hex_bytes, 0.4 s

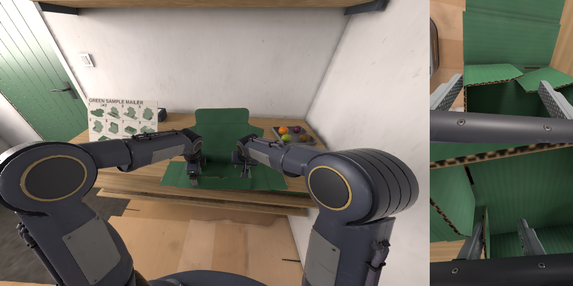R 138 517 488, 6 91 41, -99 1 11, 45. L -78 499 439, 1 96 27, 4 -27 96, 107. Base. Camera 1415, 1 61 79, 100 -1 0

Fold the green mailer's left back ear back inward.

7208F485180D7287EE9D48008008008008008000E6800800800
